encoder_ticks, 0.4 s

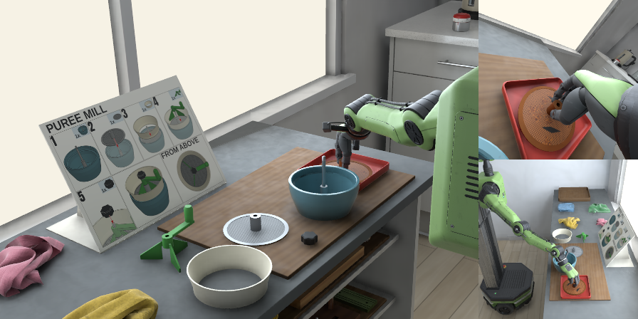R joints 51 34 23 -38 32, 639 -598 47, 12 -9 -99, 62 -77 15, 13, tips 16 31 124, 25 59 126, 5 59 125, -11 43 56. Torso joints 689. Base. Camera -189 808 764, 59 -70 -40, -78 -62 -5
2632,2432,2315,1613,2409,13,16,31,124,25,59,126,5,59,125,-11,43,56,689,0,0,2048

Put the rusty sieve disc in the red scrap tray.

2627,2432,2326,1609,2412,17,16,28,124,25,62,126,5,61,125,-11,43,56,689,0,0,2048
